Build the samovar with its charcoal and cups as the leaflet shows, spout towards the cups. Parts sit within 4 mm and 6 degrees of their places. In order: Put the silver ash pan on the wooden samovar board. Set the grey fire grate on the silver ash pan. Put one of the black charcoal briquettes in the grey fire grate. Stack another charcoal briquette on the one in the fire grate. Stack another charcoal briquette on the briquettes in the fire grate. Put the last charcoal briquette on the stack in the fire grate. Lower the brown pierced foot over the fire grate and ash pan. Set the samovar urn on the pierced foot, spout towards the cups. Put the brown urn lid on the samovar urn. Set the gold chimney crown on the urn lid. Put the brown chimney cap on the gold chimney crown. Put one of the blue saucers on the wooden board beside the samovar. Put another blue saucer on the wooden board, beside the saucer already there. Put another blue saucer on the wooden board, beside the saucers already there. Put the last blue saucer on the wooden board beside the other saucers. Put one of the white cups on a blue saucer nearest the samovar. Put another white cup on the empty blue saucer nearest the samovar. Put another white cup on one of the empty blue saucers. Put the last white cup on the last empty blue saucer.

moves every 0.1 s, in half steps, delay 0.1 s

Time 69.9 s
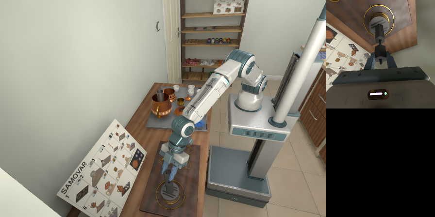C538 R488665339468588465573500432031e570573408

R502534500
R500522500
R500512500
hold
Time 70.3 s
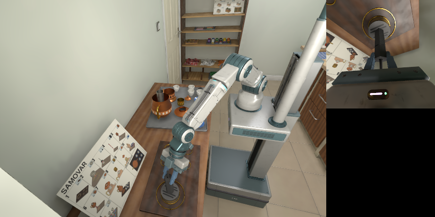C538 R488672339468588465573499432031e568577407

hold
R500500502
hold
hold
R500500500
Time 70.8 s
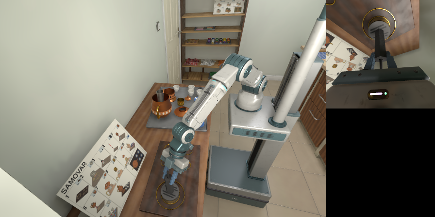C538 R488672339468588465573499432031e568577407

hold
R500500500500500500517
hold
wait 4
R508478511
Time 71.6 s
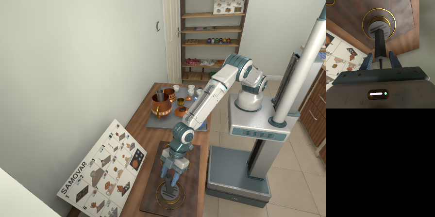C538 R488672339468588465573500432048e568577407

R517458525
R526452556
R528464584500502502500
R524484603
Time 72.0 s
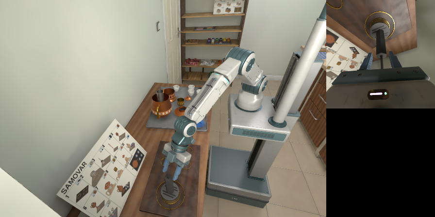C538 R492665344467588465573500432048e571570412

R521500612498502500500
R518510615498502500500
R520512614
R524510614500502500500
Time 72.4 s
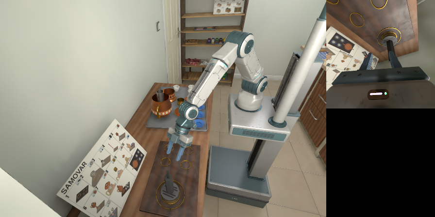C538 R496664367466587464572500430048e573558427

R524510614
R526510613498502500500
R530512612
R534512611
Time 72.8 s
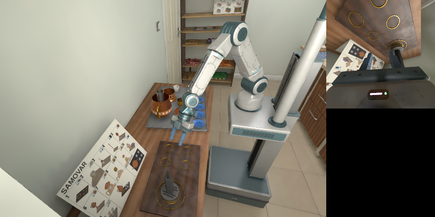C538 R501666390465586464571500430048e572552446

R536510611500502500500
R538510611
R539510610498502502500
R541510610
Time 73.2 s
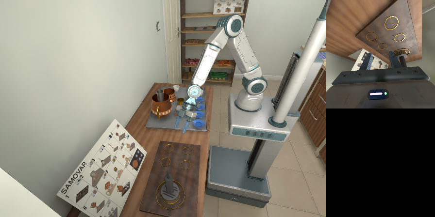C538 R508668413464586464570500429048e575549466

R543512609
R543510609
R541510610500502500500
R541510610
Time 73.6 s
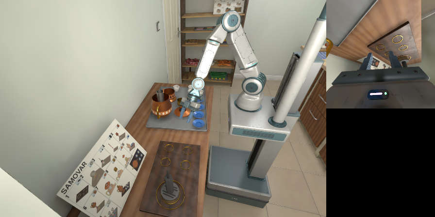C538 R517670435463585464570500429048e581549488

R543512609498502500500
R543512609
R543510609498502500500
R543510609500502500500
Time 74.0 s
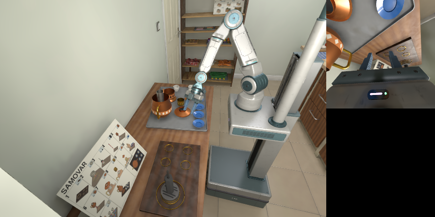C538 R526672458462585463569500428048e593552508

R543510607500502500500e577516555
R543510607500502500500e577518547
R543510607e578520543
R543510609500502500500e575522537
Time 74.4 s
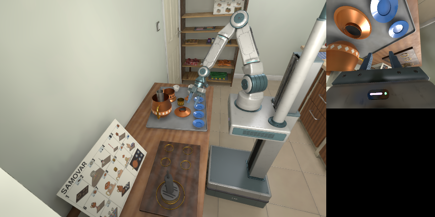C538 R535674480461584463568500427048e610556520

R543510609e572522532
R543510607498502500500e567524529
R543510607e565526525
R541510608500502500500
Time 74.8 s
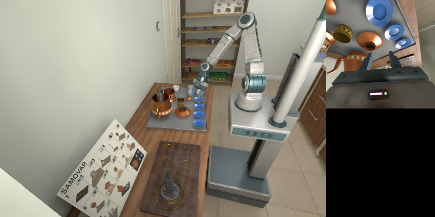C538 R544676503460584463568500426048e626561528

R543510607500502500500
R543510607
R543510607500502500500
R541510608500502500500
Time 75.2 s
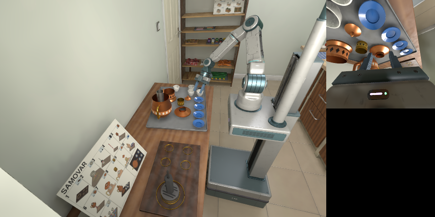C538 R553678526459583463567500426048e637567532

R543510607
R543510607500502502500
R543508607
R543508607498502500500
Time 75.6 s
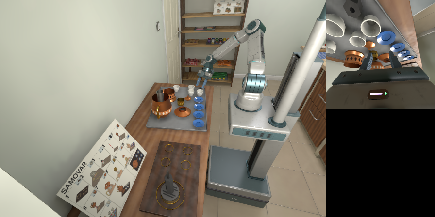C538 R561680548458583463566500425048e645574537

R540512604498502500500
R530524584
R518534557
R503538526
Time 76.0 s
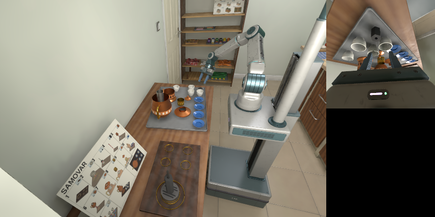C538 R570683569457582463565500424048e648584542

R495532505
R495518497
hold
hold
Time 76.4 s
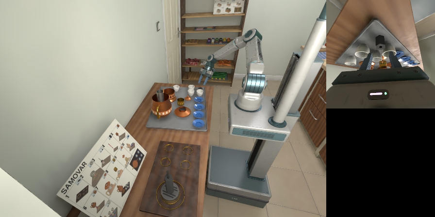C538 R570689572457582463565500424048e647589545

hold
hold
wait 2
R495520495500496500500
R490540492500492500500
